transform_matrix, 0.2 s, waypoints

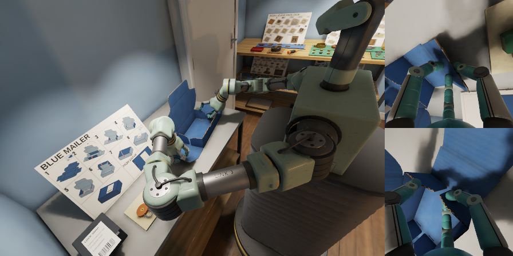R 529 -139 45, 51 6 -86, -85 -6 -52, 39, tips 0 -67 146, 8 -3 143, -5 -3 141. L 507 204 42, 3 -22 -97, -11 97 -22, 21, tips 0 18 147, 17 -10 147, -16 -9 147. Base. Camera 94 581 677, 48 -59 -65, -84 -53 -13
right matrix: 0.086 -0.854 0.513 0.529 -0.996 -0.062 0.064 -0.139 -0.023 -0.516 -0.856 0.045; gripper: 0.039; thumb: 0.000 -0.067 0.146; index: 0.008 -0.003 0.143; middle: -0.005 -0.003 0.141
left matrix: -0.993 -0.115 0.026 0.507 -0.118 0.968 -0.222 0.204 0.000 -0.223 -0.975 0.042; gripper: 0.021; thumb: 0.000 0.018 0.147; index: 0.017 -0.010 0.147; middle: -0.016 -0.009 0.147
base: 0.000 0.000 0.000

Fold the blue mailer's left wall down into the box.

right matrix: 0.086 -0.864 0.497 0.530 -0.996 -0.063 0.063 -0.139 -0.023 -0.500 -0.866 0.040; gripper: 0.024; thumb: 0.000 -0.063 0.147; index: -0.004 -0.003 0.137; middle: 0.006 -0.004 0.135
left matrix: -0.993 -0.114 0.025 0.509 -0.117 0.968 -0.222 0.197 0.001 -0.223 -0.975 0.044; gripper: 0.015; index: 0.012 -0.007 0.147; middle: -0.011 -0.006 0.147
